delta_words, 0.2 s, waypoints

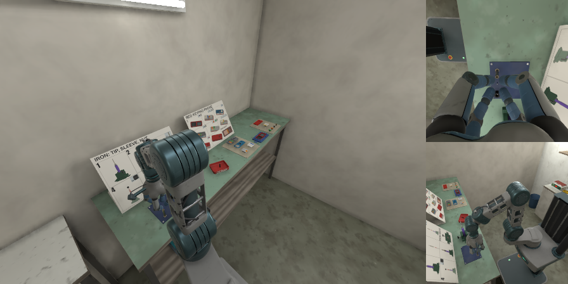R -230 628 449, 1 100 0, -8 1 100, 19, tips 0 -19 158, 19 0 158, 0 19 158, -19 0 158. Base. Camera 733, 0 56 83, 100 0 0

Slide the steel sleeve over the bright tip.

R down 20 tipaway 0 open 1i500500500m500500500r500500499 B500500500
